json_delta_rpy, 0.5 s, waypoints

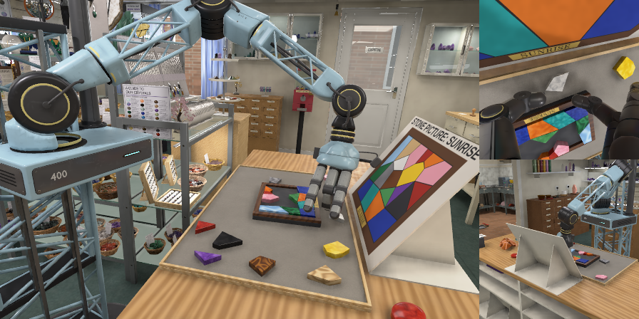R 686 335 36, 0 -24 -97, 0 -97 24, 43, tips 0 -34 158, 30 125 157, 0 32 160, -30 124 157. Camera 797 -408 383, -44 85 -30, 88 47 4

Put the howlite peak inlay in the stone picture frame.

{"arm": {"position": {"x": 0.6, "y": -0.3, "z": -11.0}, "rotation": {"roll": 0.0, "pitch": 0.0, "yaw": 0.1}, "thumb": {"thumb_x": 0.0, "thumb_y": 0.6, "thumb_z": 0.0}, "index": {"index_x": 0.0, "index_y": -0.4, "index_z": 0.1}, "middle": {"middle_x": 0.0, "middle_y": 0.1, "middle_z": -0.1}, "ring": {"ring_x": 0.0, "ring_y": 0.1, "ring_z": -0.1}}}
